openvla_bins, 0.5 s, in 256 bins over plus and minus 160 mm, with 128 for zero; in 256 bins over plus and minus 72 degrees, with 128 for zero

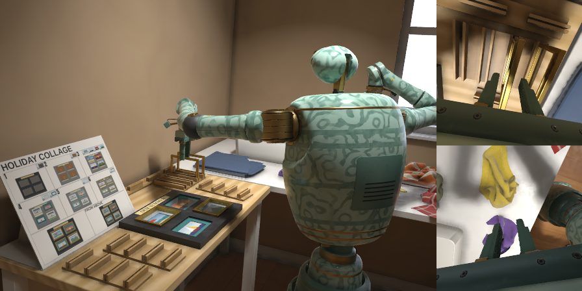R 650 -100 1801, -6 97 23, 11 24 -97, 26. L -146 46 1831, -6 97 24, 39 -20 90, 35. Base. Camera 605, 6 -97 -24

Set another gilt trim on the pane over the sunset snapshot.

128 128 128 128 128 128 60 128 137 130 128 128 128 0 128 128 128
